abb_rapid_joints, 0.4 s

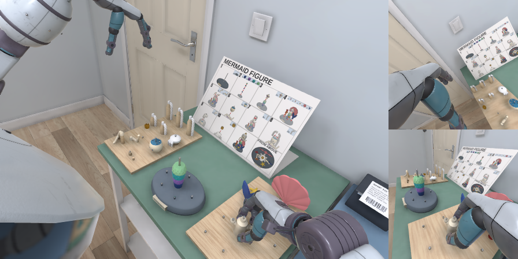R joints 111 56 -80 126 79 -48 38, 600 -24 40, -24 32 -92, 77 64 3, 19, tips 22 30 153, 23 85 155, 9 54 93. L joints 90 78 -13 104 80 -97 17, 636 562 330, 0 0 -100, -100 0 0, 119, tips 21 14 152, 30 -130 154, 6 -130 154. Torso joints 283. Camera 239 -167 609, 57 56 -60, 74 -67 8
T_ROB_R: MoveAbsJ [110.7,55.6,-80.1,126.0,79.4,-48.4,37.9], vmax, fine, tool0;
T_ROB_R: g_MoveTo 19.2;
T_ROB_R: Set_thumb [21.7,29.9,153.1];
T_ROB_R: Set_index [22.9,85.1,154.8];
T_ROB_R: Set_middle [8.8,54.0,93.1];
T_ROB_L: MoveAbsJ [89.8,77.8,-12.5,104.5,79.7,-97.3,17.0], vmax, fine, tool0;
T_ROB_L: g_MoveTo 119.0;
T_ROB_L: Set_thumb [21.5,13.7,151.9];
T_ROB_L: Set_index [29.9,-129.7,153.6];
T_ROB_L: Set_middle [5.8,-130.2,154.5];
Set_torso [282.7];

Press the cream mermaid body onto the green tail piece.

T_ROB_R: g_MoveTo 10.1;
T_ROB_R: Set_thumb [21.6,35.8,153.2];
T_ROB_R: Set_index [23.9,76.8,154.9];
T_ROB_R: Set_middle [8.8,54.1,92.7];
